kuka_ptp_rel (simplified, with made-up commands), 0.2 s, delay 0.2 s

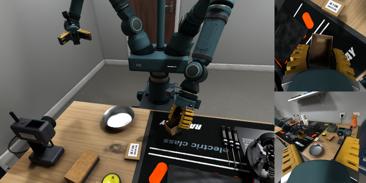R joints 37 5 -11 131 84 69 30, 443 -342 344, 80 58 -15, 59 -81 0, 87. L joints 2 47 -2 104 52 -1 57, 642 144 94, 49 -24 -84, -80 -50 -32, 49. Torso joints 81. Camera 1074 119 525, -80 -23 -56, -24 97 -6

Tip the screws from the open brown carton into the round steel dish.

R: PTP_REL {A1 -0.02, A2 -0.07, A3 0.01, A4 0.07, A5 0.01, A6 -0.03, A7 -0.02}
L: PTP_REL {A1 -5.50, A2 1.27, A3 -0.54, A4 2.13, A5 0.21, A6 -8.54, A7 -0.19}
L: GRIP(45.5)
